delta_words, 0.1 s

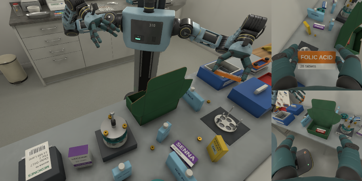R -130 290 691, 70 58 -42, -56 7 -83, 112, tips 19 -66 131, 19 66 131, -19 66 131, -19 -66 131. L 413 355 506, -38 74 -55, -82 0 57, 97, tips 19 56 131, 19 -57 131, -19 -59 130, -19 59 130. Base. Camera 1430, 2 68 73, 100 -3 0

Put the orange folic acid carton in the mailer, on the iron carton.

R right 2 tipaway 0t500500500i500500500m500500500r500500500 L right 2 down 1 near 1 open 1i500500500m500517503r500483503 B500496506
